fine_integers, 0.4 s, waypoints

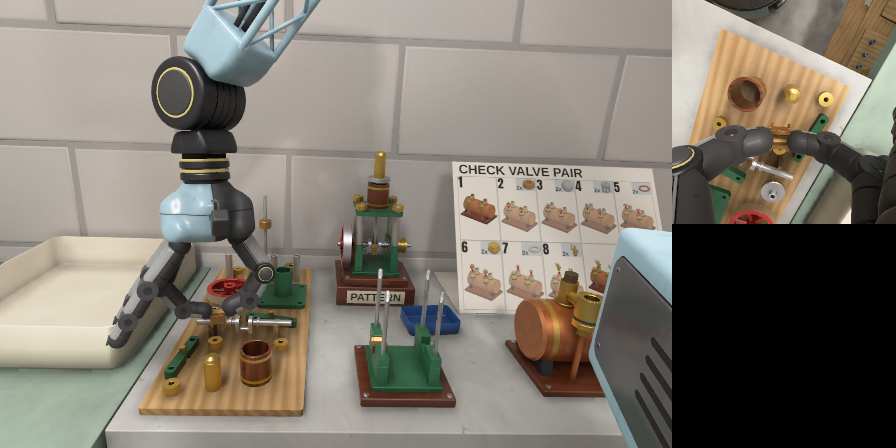R 344 606 98, -10 -8 -99, -65 76 0, 12, tips 0 -22 159, 30 111 168, 0 13 160, -30 111 168. Base. Camera -63 310 376, 91 29 -29, 32 -95 4
34372,60583,9773,10506,-28291,680,1202,0,-2234,15874,3034,11121,16789,0,1297,15987,-3034,11122,16788,0,0,0

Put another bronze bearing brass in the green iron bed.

35908,56486,12350,3072,-29891,127,0,0,-1240,15366,3034,9857,17503,0,-47,15229,-3034,9858,17502,14,0,-1
